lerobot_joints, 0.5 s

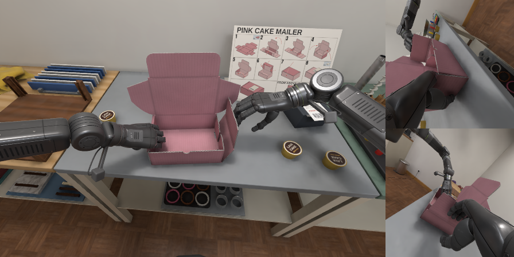R joints 73 55 -60 85 131 -70 -70, 516 -195 868, 1 41 -91, 4 91 41, 52, tips 15 13 124, 21 80 125, 4 80 125, -12 81 122, -28 83 109. L joints 104 51 -115 111 81 -21 -37, 518 117 783, 50 -4 -87, 1 100 -4, 6, tips 15 -46 123, 21 -66 125, 4 -67 125, -13 -67 122, -28 -67 110. Torso joints 184. Base. Head -3 39. Camera 158 -5 1264, 67 -4 -75, -5 -100 1
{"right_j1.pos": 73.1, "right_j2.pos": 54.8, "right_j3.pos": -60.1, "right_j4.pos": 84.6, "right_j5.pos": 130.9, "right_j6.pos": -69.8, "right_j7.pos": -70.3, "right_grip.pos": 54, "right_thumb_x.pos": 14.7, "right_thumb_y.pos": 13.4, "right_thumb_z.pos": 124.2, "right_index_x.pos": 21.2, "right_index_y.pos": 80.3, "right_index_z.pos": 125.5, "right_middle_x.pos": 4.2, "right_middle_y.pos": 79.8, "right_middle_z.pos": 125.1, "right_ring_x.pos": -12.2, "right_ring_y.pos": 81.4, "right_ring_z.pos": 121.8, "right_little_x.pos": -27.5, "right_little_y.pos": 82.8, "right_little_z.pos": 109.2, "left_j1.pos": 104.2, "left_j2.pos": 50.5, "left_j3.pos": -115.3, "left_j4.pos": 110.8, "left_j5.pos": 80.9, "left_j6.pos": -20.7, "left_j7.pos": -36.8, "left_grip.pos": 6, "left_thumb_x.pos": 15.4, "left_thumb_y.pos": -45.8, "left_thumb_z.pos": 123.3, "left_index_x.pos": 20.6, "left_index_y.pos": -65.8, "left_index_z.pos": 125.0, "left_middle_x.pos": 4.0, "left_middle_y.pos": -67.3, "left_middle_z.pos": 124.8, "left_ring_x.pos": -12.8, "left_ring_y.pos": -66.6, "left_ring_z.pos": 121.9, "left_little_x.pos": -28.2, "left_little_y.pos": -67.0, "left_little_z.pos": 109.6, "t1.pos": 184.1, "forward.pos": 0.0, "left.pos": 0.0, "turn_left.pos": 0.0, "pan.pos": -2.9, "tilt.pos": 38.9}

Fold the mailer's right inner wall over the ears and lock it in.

{"right_j1.pos": 75.1, "right_j2.pos": 47.6, "right_j3.pos": -65.0, "right_j4.pos": 89.4, "right_j5.pos": 123.6, "right_j6.pos": -60.5, "right_j7.pos": -61.7, "right_grip.pos": 55, "right_thumb_x.pos": 14.7, "right_thumb_y.pos": 12.8, "right_thumb_z.pos": 124.3, "right_index_x.pos": 21.1, "right_index_y.pos": 80.5, "right_index_z.pos": 125.5, "right_middle_x.pos": 4.2, "right_middle_y.pos": 80.1, "right_middle_z.pos": 124.6, "right_ring_x.pos": -12.2, "right_ring_y.pos": 81.2, "right_ring_z.pos": 121.8, "right_little_x.pos": -27.6, "right_little_y.pos": 83.1, "right_little_z.pos": 109.3, "left_j1.pos": 103.4, "left_j2.pos": 50.4, "left_j3.pos": -115.5, "left_j4.pos": 110.9, "left_j5.pos": 75.8, "left_j6.pos": -20.7, "left_j7.pos": -33.4, "left_grip.pos": 0, "left_thumb_x.pos": 15.5, "left_thumb_y.pos": -55.7, "left_thumb_z.pos": 119.3, "left_index_x.pos": 20.6, "left_index_y.pos": -61.3, "left_index_z.pos": 123.5, "left_middle_x.pos": 4.0, "left_middle_y.pos": -67.2, "left_middle_z.pos": 124.5, "left_ring_x.pos": -12.6, "left_ring_y.pos": -64.5, "left_ring_z.pos": 121.4, "left_little_x.pos": -28.0, "left_little_y.pos": -65.4, "left_little_z.pos": 109.5, "t1.pos": 183.1, "forward.pos": 0.0, "left.pos": 0.1, "turn_left.pos": 0.0, "pan.pos": -3.0, "tilt.pos": 38.9}
